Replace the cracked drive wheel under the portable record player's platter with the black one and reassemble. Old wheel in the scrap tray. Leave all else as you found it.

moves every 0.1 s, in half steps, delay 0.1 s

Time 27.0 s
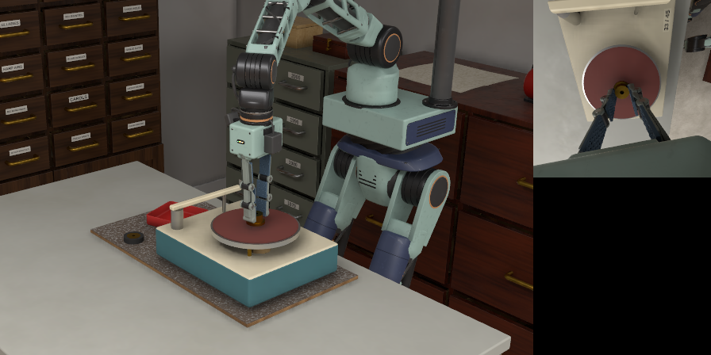C521 R499667652500600500551500586029e523571732

R496498501498404501500
R494498499498422501500
R496498501498454501500
hold
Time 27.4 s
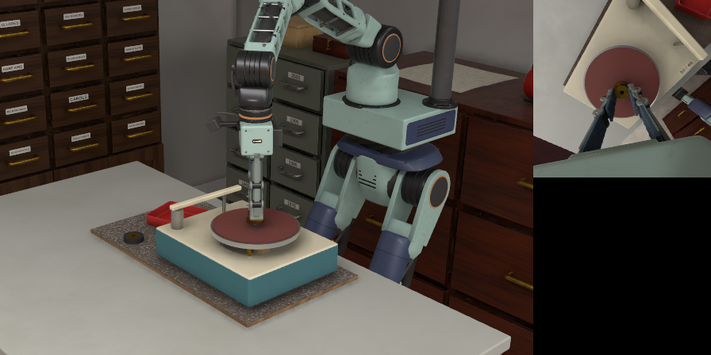C521 R498666652500600500486500599029e519573734

hold
hold
R499492498
R500484500
R500474500
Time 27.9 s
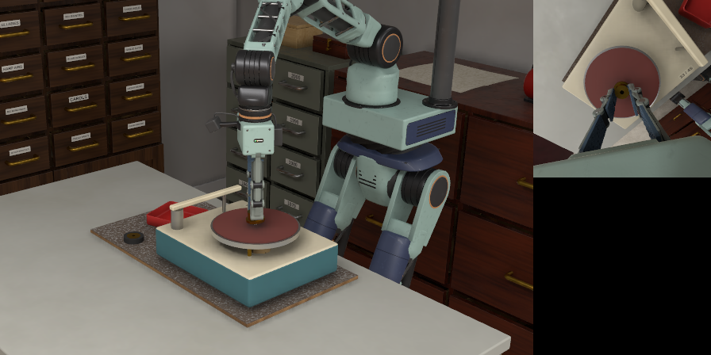C521 R498666652500600500486500599028e519573734

R504470502
R507466499
R516466501502504499500
R542476498502506499500
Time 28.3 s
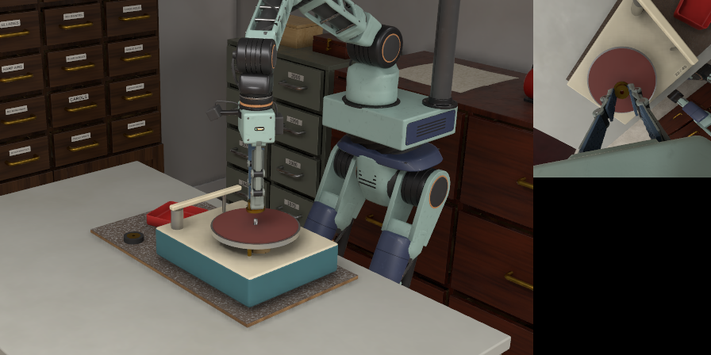C521 R499659652500600500486500599028e521569735

R569486497500508500500
R589496497501510502500
R596502497500512500500
R593520496500512500500
